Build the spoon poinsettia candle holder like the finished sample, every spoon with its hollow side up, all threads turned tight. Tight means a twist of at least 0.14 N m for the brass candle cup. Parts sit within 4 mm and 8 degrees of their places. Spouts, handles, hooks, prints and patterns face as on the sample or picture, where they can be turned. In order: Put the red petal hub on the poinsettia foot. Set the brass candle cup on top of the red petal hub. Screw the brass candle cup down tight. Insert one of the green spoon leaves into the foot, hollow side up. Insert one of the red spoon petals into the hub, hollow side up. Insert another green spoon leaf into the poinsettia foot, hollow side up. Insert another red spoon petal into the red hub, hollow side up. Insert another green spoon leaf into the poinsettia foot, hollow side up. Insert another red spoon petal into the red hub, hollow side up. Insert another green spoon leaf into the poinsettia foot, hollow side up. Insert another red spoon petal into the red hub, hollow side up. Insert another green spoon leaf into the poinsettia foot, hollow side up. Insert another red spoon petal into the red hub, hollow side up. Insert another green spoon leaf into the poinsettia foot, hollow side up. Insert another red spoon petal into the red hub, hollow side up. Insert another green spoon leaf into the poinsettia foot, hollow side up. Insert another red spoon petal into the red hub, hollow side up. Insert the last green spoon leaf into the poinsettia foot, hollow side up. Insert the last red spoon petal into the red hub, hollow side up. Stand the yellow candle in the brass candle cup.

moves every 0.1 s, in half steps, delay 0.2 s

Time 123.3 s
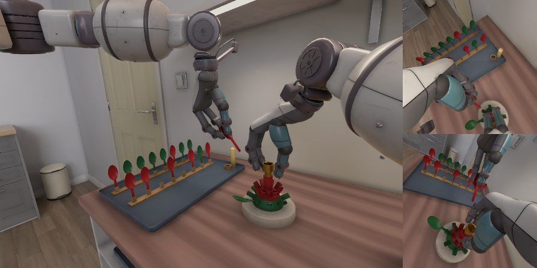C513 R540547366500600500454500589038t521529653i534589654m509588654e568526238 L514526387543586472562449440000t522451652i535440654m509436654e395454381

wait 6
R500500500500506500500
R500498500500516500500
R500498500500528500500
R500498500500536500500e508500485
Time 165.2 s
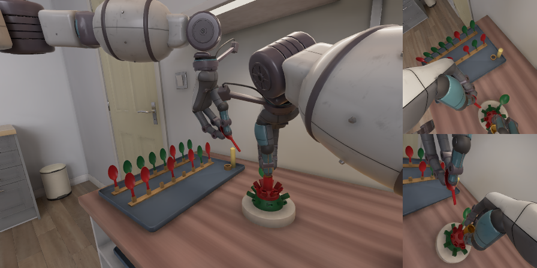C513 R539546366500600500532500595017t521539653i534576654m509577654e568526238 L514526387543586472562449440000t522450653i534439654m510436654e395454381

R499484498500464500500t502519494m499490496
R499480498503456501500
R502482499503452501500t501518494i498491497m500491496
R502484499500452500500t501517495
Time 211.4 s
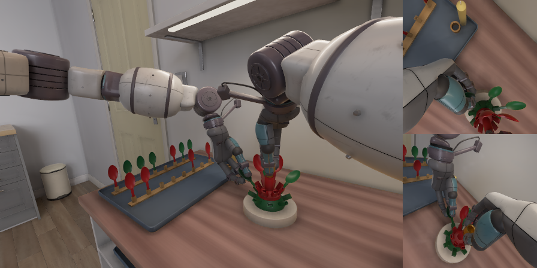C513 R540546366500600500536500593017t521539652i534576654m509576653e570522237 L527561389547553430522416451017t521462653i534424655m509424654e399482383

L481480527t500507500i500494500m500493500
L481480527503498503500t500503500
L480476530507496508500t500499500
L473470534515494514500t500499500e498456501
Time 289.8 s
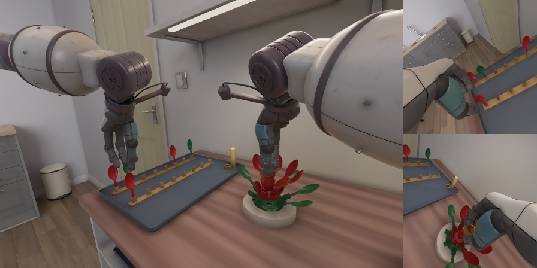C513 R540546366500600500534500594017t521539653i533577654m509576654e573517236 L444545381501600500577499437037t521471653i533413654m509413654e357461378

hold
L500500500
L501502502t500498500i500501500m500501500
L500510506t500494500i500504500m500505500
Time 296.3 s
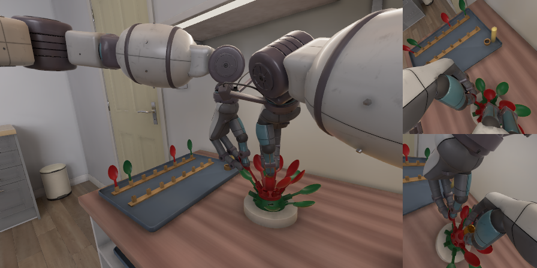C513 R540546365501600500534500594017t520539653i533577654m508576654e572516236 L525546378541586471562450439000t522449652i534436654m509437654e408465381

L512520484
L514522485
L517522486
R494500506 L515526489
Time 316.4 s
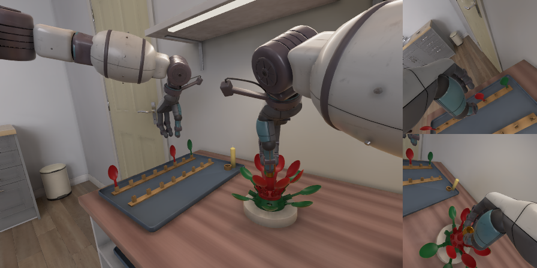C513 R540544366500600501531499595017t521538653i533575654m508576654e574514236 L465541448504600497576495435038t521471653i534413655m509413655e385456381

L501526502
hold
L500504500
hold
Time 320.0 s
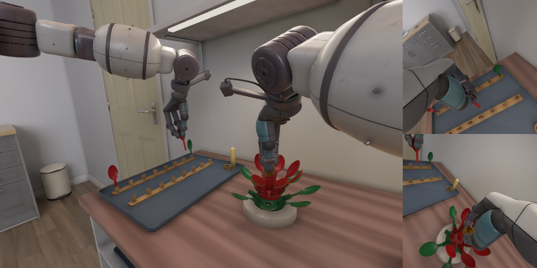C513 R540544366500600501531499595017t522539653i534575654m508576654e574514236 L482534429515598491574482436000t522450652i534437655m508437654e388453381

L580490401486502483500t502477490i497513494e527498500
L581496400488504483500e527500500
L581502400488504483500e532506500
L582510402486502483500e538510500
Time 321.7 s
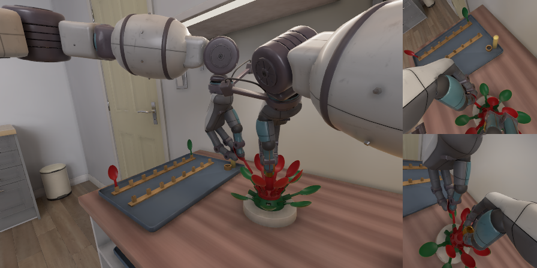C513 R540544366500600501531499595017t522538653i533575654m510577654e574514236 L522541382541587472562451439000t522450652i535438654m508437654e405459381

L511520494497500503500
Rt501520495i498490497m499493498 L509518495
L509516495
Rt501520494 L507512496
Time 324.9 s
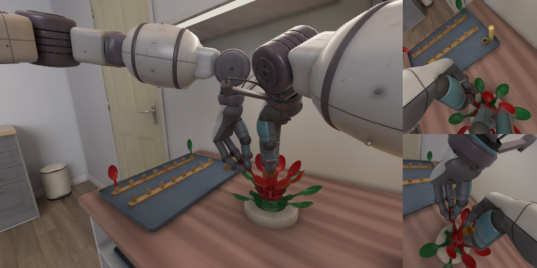C513 R540544366500600501531499595017t521538653i533574654m509576654e574514236 L527548379539587470562451439000t521447651i533434655m509435655e412462381

L510516493
L511520490
L515526487
Rt503517495 L516530484
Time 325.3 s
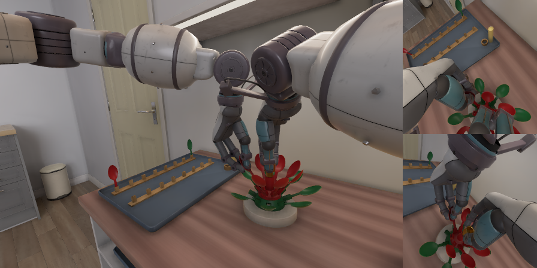C513 R540544366500600501531499595017t522538653i534575654m509576654e574514236 L527549380539587470562451438000t521447651i533434655m509435655e412463381

hold
Lt503482493i497516494
hold
hold
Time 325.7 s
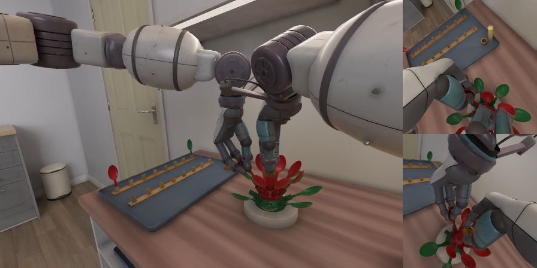C513 R540544366501600501531499595017t521538653i533574654m508576654e574514236 L527550379539587471562452438000t521445650i533433655m509433655e413463380

L510518491
L508512493
L507508496498500501500e506496498
L504502499
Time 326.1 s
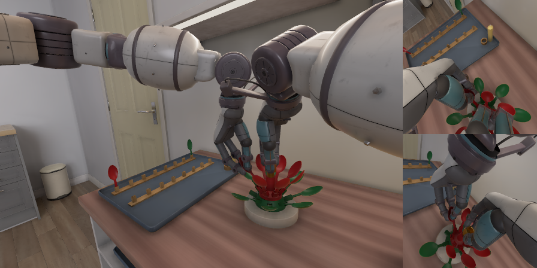C513 R540544366500600501531499595017t521538653i533574654m508576654e574514236 L527550379539587471562452438000t521444650i534433656m509433656e413463380

L503496501498500501500
L499496503
L503500501
L505508496
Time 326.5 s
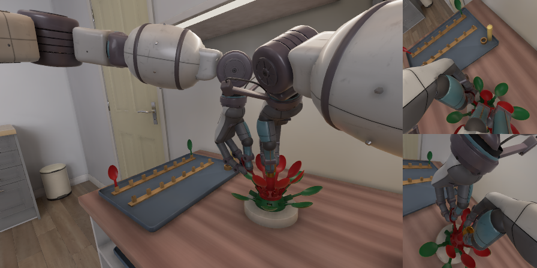C513 R540544366500600501531499595017t522538653i533574654m508576654e574514236 L528549378539587470562451438000t521445651i534433656m509434656e413462380

L508514493
L510518491
L511524488
L512526486
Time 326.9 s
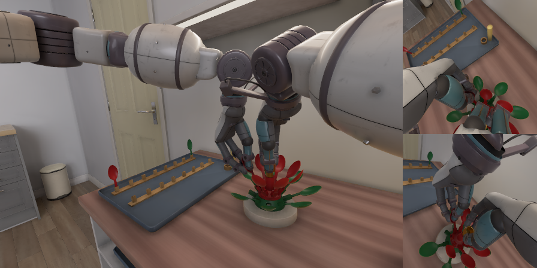C513 R540544366500600501531499595017t522538653i533574654m508576654e574514236 L528549378539587470562452438000t521445651i534434656m509434656e414463380

L514526485
L513526488498500501500
hold
hold
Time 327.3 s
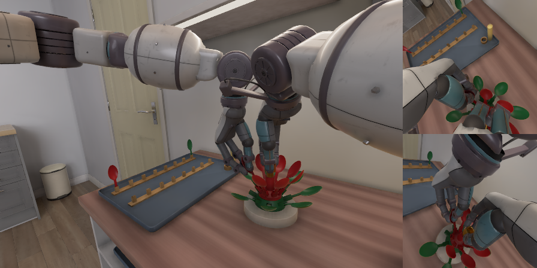C513 R540544366501600501531499595017t521538653i533574654m508576654e574514236 L528549378539587471562452438000t521445651i534433656m509434656e414463380

L510518493
L507514496
L504510499499502498500
L501506502
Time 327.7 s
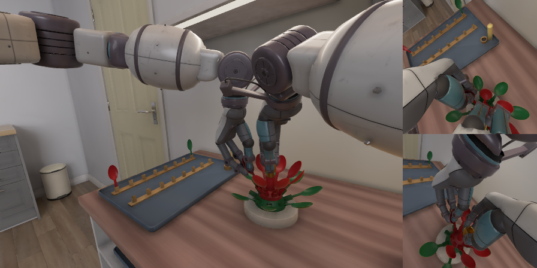C513 R540544366500600501531499595017t521537653i533574654m508576654e574514236 L529550378539587471562452439000t521445651i534433656m509434656e414463380

Rt503519495 L499502504
L497500505500502500500
L501502502
L503508497e504496499
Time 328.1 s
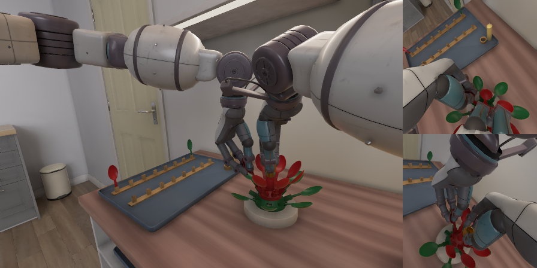C513 R540544366500600501531499595017t522538653i533574654m508576654e574514236 L528550378539587470561451438000t521445651i534434656m509434656e413463380

L506512494
L508516491
L510520491
L511522488
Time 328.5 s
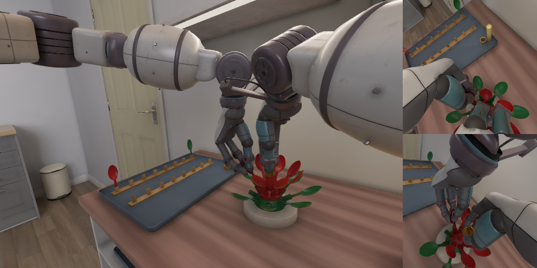C513 R540544366500600501531499595017t522538653i533574654m508576654e574514236 L528550378539587471561451437000t521445651i534434656m509434656e413463380

L511524488
Rt502518495
hold
hold
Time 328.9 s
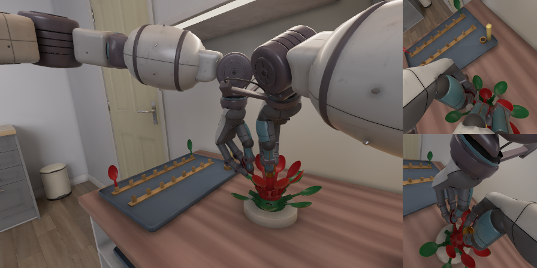C513 R540544366500600501531499595017t521538653i533574654m508576654e574514236 L529550378539587471561452437000t521445651i534434656m509434655e414463380

R497526503t502513496i499495498m500495498 L506516492497500499500t502486494i497512495m499511494
Rt501504499i500498499m500498499 L502514493497500497500t501495498i499504498m500504498
Rt501500500i500501500m500501500 L503514495t500501500i499500500m500500499
Rt500499500 Li499500500m500499500
Ri500502500m500501500 Lt500501500i499500500
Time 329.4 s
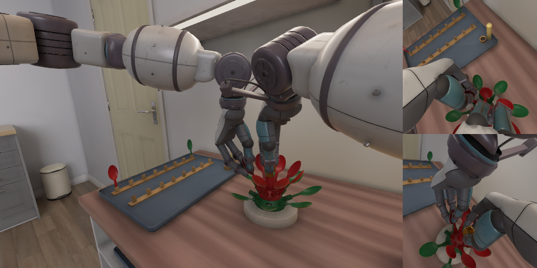C513 R540544366500600501531499595019t521536653i534574654m508576653e574514236 L528550377541586470560450438000t521446651i534432656m509433655e413463380

Rm500501500 Lt500501500m500499500
Rt500498500i500504501m500503501 Lt500502500i500497499m500497500
Rt500494500i500507501m500508501 L498502501t500509501i501488500m500492499
Rt500492500i500509501m501511501 L493490504t500517501i500486499m500490499
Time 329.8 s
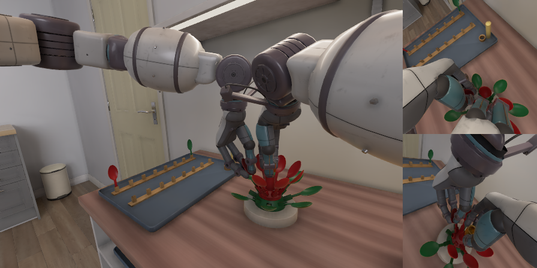C513 R540546366500600500531500595022t521535653i534576654m508578654e573515236 L529551377541586470560450438000t521448651i534431656m509431656e413464380

Rt500495500i500507500m501507500 L488478508t500521502m500490500
Rt500499500i500504500m500502500 L485468511i499493499m500490500
Ri500502500 L483466512t500510501i500495500m500492500e482482502
L482464516501500502500t500503500e485476499
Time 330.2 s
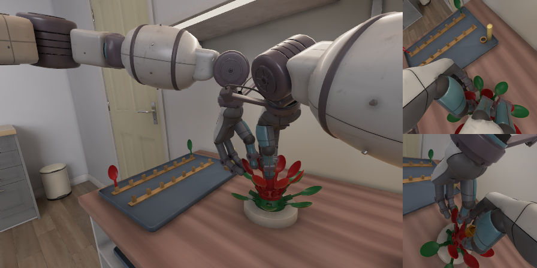C513 R540547366500600500531500595039t521528653i534586654m509588655e573515236 L527547378541586470560450438031t521469653i534417655m509418655e410462381

L479464526503498503500
L470466543504498507500t500499500
L461464563507498510500
L454464584511498513500e480478498
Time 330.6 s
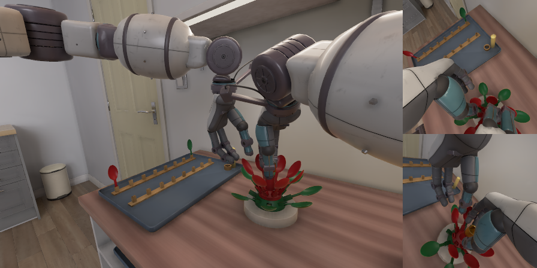C513 R540547366500600500531500595038t521528653i534587655m509587655e573515236 L523540383539587471562452438038t521472653i534414655m509414655e407459381

L448470601511498515500e480480498
R500500500500494500500 L446478608511496515500e485486499
R501496502500484500500 L448482611513496515500e487486498
R500502500500476500500 L446492612513496515500e496492499
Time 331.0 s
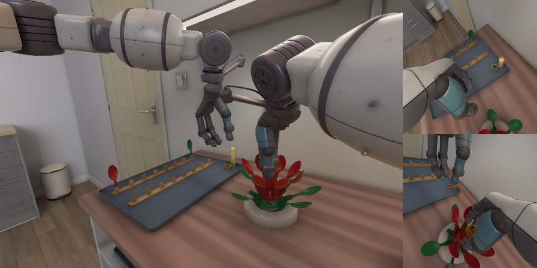C513 R540546366500600500529500596038t521528653i534587655m509587655e573515236 L510532405530593479568464436037t521471653i534414655m509413655e401454380

R502498499500468500500 L448492613513498515500e500496500
R501500497500460500500 L448498611511498515500e506500500
R502498499500454500500 L448502613513496515500e513502500
R502500499500452500500 L451508615514496517500e516508499
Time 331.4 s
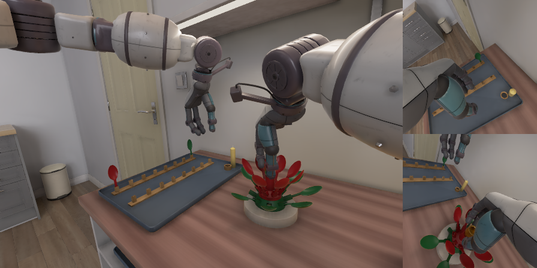C513 R540546366500600500510500599038t521529653i534587655m509587655e574514234 L500531426521597486572475435037t521471653i534414655m509413655e400453380

R502498499501452502500 L453514614514496517500e525516500
R502498499501460502500 L453524610515496514500e528520502
R502500499501466502500 L456534605515498514500e532524500
R500498500500474500500 L464542585513498513500
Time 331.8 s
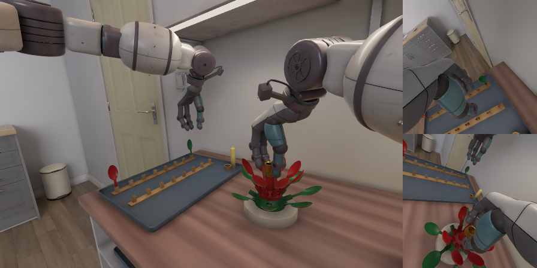C513 R540546366500600500475500597038t521529653i534587655m509587655e575513233 L488533451510599494576488436037t521471653i534414655m509413655e404455380

R500502500498484501500 L476548562510498511500
R500498500498492501500 L488546535508498506500
L496540514505500503500
L500524500
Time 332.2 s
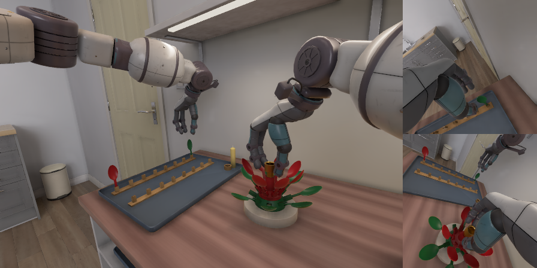C513 R540546366500600500459500591038t521529653i534587655m509587655e575513235 L480543468501600501577500437037t521471653i534414655m509413655e412463381

L501508497
hold
hold
R503502501t500502500i500498500m500498500 L502512506t500498500i500503500m500502500
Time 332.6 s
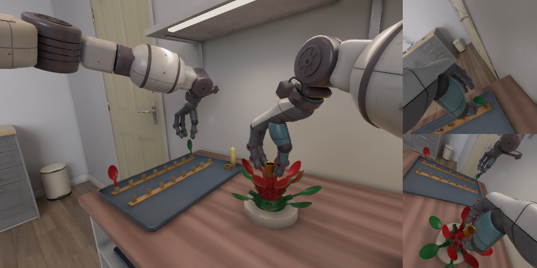C513 R540546366500600500459500591038t521529653i534587655m509587655e575513235 L480545468501600502577501436037t521471653i534414655m509413655e412464381

R504502501t500506500i500495500m500495500 L503522510t500495500i500506500m500505500
Rt500509500i500492500m500491500 L505530509i500506500m500505500
Rt500510500i500495500m500495500 L504530507498500501500t500496500i500506500m500506500
Rt500504500i500495500m500495500 L502528506t500496500i500506500m500505500e514514498
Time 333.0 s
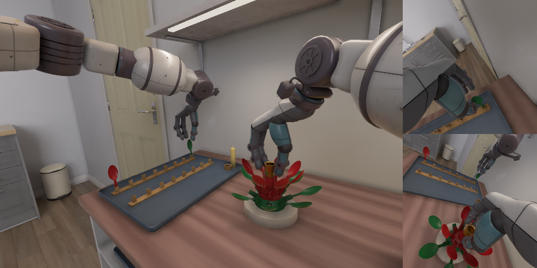C513 R541546366500600500459500591028t521534653i534582655m509582655e575513235 L481549469501600502577501436028t521467653i534419655m509418655e414467381

Rt500502499i500499499m500498499 L503528503t500496500i500506500m500506500e512514498
Rt501513496i499494498m500494497 L501526504500500500500t500496500i500506500m500506500e510514499
Rt503524492i498489497m500490496 L501526502498500501500t500496500i500506500m500506500e508514498
Rt504533487i498485495m499486494 L501514502t500496500i500507500m500506500e506506498
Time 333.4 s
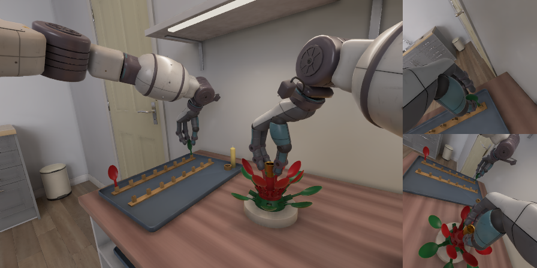C513 R541546366500600500459500591021t521536653i534578654m509578654e575513235 L482555470501600501577500436018t521463653i534425655m509424655e416470380

Rt504533487i498484495m499486494 Lt500496500i500507500m500506500
Rt504533487i498483494m499485494 Lt500495500i500506499m500506499
Rt504531488m500486494 Lt500495500m500505499
Rt503529489i497485495m500487495 Lt500495500m500503500
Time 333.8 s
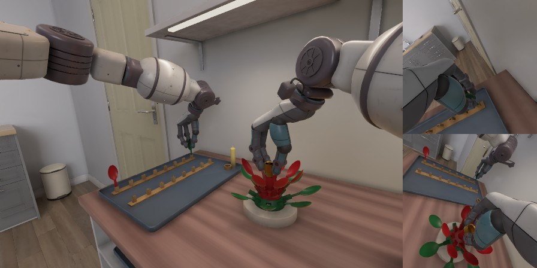C513 R541546366500600500459500591016t521540652i534577654m508576653e574513235 L482557471501600501577500436004t521458653i534434655m509432655e418471380

Rt503527490i497487495m500488495 Lt500495500
Rt503525492i498488496m499490496 Lt500495500
Rt502523492i498488496 Lt500499499
Rt502522493i498489497m500491496 Lt501491496i498504498m500505497
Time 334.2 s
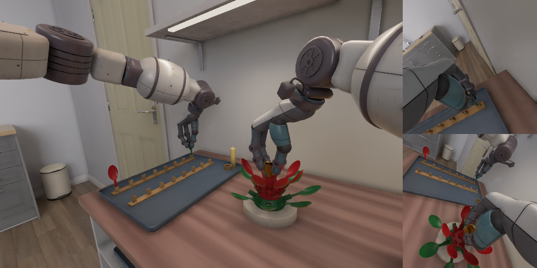C513 R541546366500600500459500591016t521539653i534577654m509576654e574513235 L481557471501600501577500436000t522452654i534436654m509435655e418471380

Rt502521494 Lt502482493i497509497m499510495
Rt502520494 Lt503476490i497512495m499512493
Ri498490497m500492497 Lt502477491m498511494
Rt502519494
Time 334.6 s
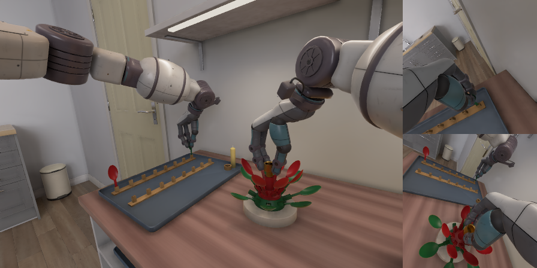C513 R541546366500600500459500591017t521539653i534577654m509576654e574513235 L481557471501600501577500436000t522450652i533437654m509437654e418471380

Rt502518494i499491497m499493497
Rt502517495 L499500498t503478491
L499498498
hold
